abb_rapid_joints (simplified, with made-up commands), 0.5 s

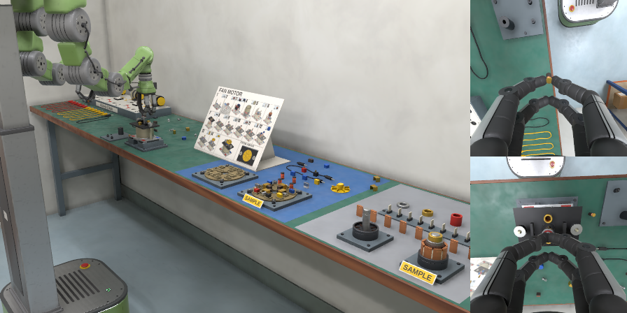R joints -33 17 36 58 125 143 67, 495 81 152, -1 1 -100, 0 100 1, 0, tips 19 -5 145, 18 5 144, -18 5 146, -18 -6 146. L joints 42 -22 77 57 61 -148 10, 368 460 176, 0 0 -100, -99 14 0, 4, tips 19 10 146, 18 -10 146, -18 -4 145, -18 6 145. Torso joints 758. Base. Camera -548 -1906 641, 58 75 -30, 79 -62 -2
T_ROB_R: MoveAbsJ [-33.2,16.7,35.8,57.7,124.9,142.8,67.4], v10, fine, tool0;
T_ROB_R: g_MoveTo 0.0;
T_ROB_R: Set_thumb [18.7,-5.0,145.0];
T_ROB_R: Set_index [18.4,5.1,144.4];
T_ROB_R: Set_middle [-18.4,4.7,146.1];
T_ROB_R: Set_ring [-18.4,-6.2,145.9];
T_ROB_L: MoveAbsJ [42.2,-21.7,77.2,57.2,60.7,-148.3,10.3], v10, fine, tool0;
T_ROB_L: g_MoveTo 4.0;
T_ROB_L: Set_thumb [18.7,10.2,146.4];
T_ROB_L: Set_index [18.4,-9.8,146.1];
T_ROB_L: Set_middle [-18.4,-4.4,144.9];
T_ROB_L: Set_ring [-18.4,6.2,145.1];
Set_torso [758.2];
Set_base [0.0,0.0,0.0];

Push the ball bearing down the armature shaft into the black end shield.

T_ROB_R: MoveAbsJ [-33.6,15.5,35.7,58.6,124.6,142.3,67.9], v20, fine, tool0;
T_ROB_R: Set_thumb [18.6,5.2,140.8];
T_ROB_R: Set_index [18.4,-11.0,139.4];
T_ROB_R: Set_middle [-18.4,-10.5,138.7];
T_ROB_R: Set_ring [-18.4,8.1,138.4];
T_ROB_L: MoveAbsJ [42.1,-21.6,77.5,56.8,60.9,-148.6,10.7], v10, fine, tool0;
T_ROB_L: g_MoveTo 0.0;
T_ROB_L: Set_thumb [18.7,-3.3,140.3];
T_ROB_L: Set_index [18.4,9.6,136.9];
T_ROB_L: Set_middle [-18.4,11.8,136.7];
T_ROB_L: Set_ring [-18.4,-10.6,136.6];
Set_torso [756.7];
